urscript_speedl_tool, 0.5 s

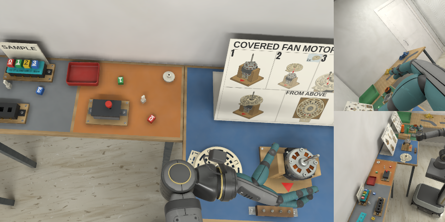R 256 542 104, 81 4 58, 58 1 -81, 81, tips 13 -10 103, 18 89 104, 3 90 105. Base. Camera 959, 4 93 37, 100 -4 0

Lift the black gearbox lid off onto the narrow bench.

speedl(in_tool([0.000, -0.002, -0.001, 0.00, 0.00, 0.00]), a=5)
rq_move(0)
set_thumb([0.000, 0.000, 0.000])
set_index([0.000, 0.000, 0.000])
set_middle([0.000, 0.000, 0.000])
set_base([0.021, 0.217, -0.007])
